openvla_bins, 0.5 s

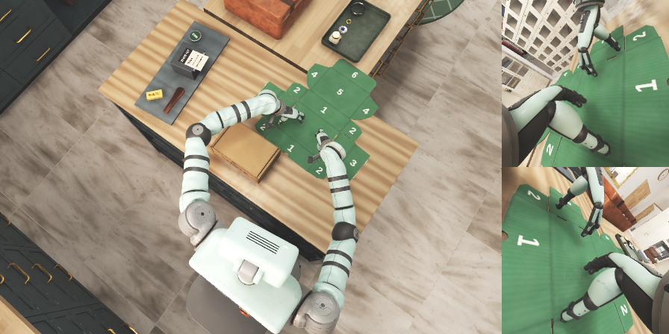R 283 -92 1491, 4 26 96, -8 -96 27, 78, tips 13 -6 105, 18 84 105, 3 86 105. L 166 -191 1509, 6 28 96, -100 9 4, 78, tips 13 6 105, 18 -84 105, 3 -85 105. Base. Camera 1444, -4 -28 -96

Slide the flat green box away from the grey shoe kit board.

129 132 139 128 128 128 234 128 126 128 128 128 128 128 126 128 129 135 150 128 128 128 233 128 130 127 128 128 127 128 131 128 128 128 128
